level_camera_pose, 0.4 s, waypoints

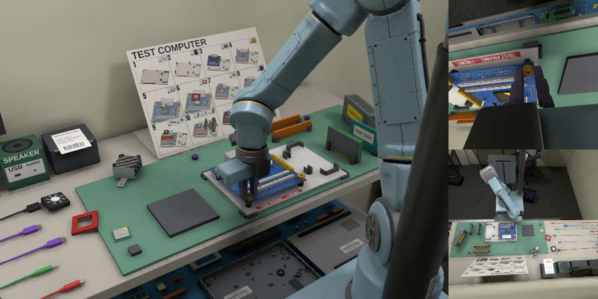R 48 570 798, 0 100 0, -83 0 -56, 16. Base. Camera 625, -1 50 86, 100 2 0
R512643450500600500417500444016 B500500500

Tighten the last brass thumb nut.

R513643448500600500401500512009
